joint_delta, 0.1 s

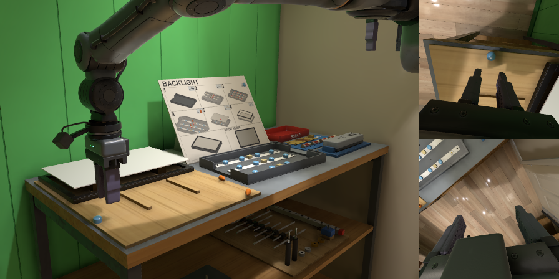R joints 149 20 -114 128 -52 43 -159, 318 -55 369, 0 0 -100, 0 -100 0, 94. L joints 92 103 -114 81 -68 4 0, 225 713 62, 0 -1 -100, 94 35 0, 30. Torso joints 603. Base. Camera -516 736 342, 93 -31 -22, -31 -95 0

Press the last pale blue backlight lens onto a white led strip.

L485485481445529528467500 B500500500
